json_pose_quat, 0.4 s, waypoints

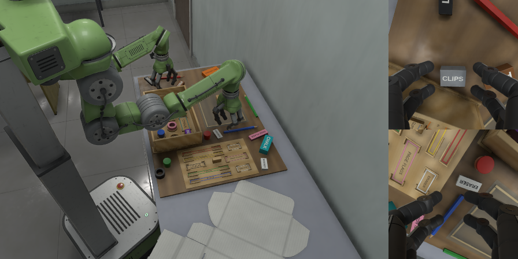R 494 -339 105, 0 -1 -100, -8 100 -1, 28, tips 19 -22 146, 18 22 147, -18 22 146, -18 -22 146. L 501 69 63, 0 0 -100, 100 -5 0, 51, tips 19 33 146, 18 -34 146, -18 -34 147, -18 34 147. Base. Camera -163 -830 964, 46 48 -74, 72 -69 0
{"right": {"position": [0.494, -0.339, 0.105], "rotation": [0.001, 0.040, -0.999, 0.007], "gripper": 0.028, "thumb": [0.019, -0.022, 0.146], "index": [0.018, 0.022, 0.147], "middle": [-0.018, 0.022, 0.146], "ring": [-0.018, -0.022, 0.146]}, "left": {"position": [0.501, 0.069, 0.063], "rotation": [0.001, -0.724, -0.690, -0.002], "gripper": 0.051, "thumb": [0.019, 0.033, 0.146], "index": [0.018, -0.034, 0.146], "middle": [-0.018, -0.034, 0.147], "ring": [-0.018, 0.034, 0.147]}, "base": [0.000, 0.000, 0.000]}

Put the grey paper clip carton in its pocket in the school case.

{"right": {"position": [0.563, -0.483, 0.084], "rotation": [0.000, 0.165, -0.986, -0.002], "index": [0.018, 0.023, 0.146], "middle": [-0.018, 0.023, 0.146], "ring": [-0.018, -0.023, 0.146]}, "left": {"position": [0.501, 0.069, 0.062], "thumb": [0.019, 0.034, 0.146]}}
